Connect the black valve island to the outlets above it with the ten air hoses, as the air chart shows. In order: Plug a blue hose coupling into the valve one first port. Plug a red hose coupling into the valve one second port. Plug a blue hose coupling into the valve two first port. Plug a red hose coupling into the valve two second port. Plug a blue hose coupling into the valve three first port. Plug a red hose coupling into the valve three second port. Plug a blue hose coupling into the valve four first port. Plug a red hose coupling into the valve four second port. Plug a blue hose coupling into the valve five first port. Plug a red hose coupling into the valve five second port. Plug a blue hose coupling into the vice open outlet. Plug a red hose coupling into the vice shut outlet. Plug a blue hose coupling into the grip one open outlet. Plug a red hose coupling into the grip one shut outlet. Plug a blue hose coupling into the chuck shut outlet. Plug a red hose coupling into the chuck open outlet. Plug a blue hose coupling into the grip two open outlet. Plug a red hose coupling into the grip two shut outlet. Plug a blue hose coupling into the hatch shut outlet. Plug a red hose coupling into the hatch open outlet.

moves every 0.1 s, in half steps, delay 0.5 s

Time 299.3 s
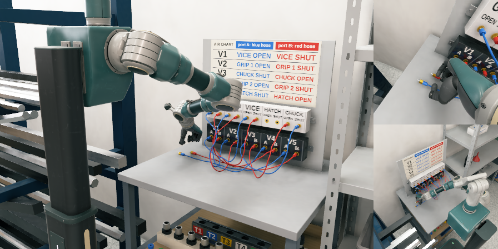C515 R500622636478596519563500578012t517528606i517566608m506543574r490540566l478539559e533549538

R490540506
R491532504
R494524500500500500500
R496516501
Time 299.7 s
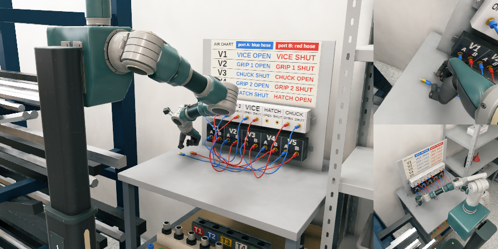C515 R498628638478596519564500577012t517528606i517566608m506543574r490540566l478539559e529552539

R498512500
R496510499
hold
hold
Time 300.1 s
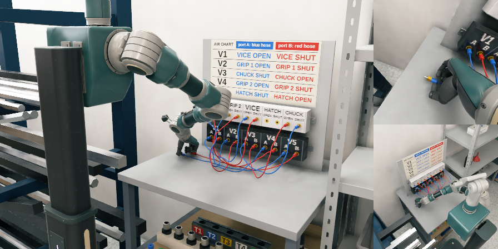C515 R496637639478596519565500576012t517528606i517566608m506543574r490540566l478539559e524557542

Rt500502501i500498501
Rt500504501i500496501
Ri500495500
Rt500504500i500495500
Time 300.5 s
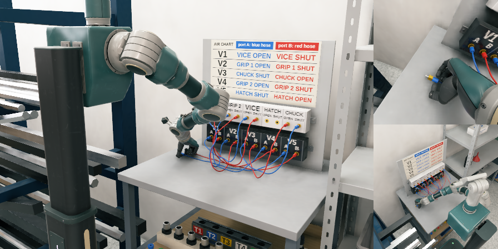C515 R496638639478596519565500576011t517528606i517566607m506543574r490540566l478539559e523558542

Ri501495500
Ri501495500
Rt500502500i501495500
Rt500499500i500499500
Rt500504498i500496498m500500498r500500498l501500499
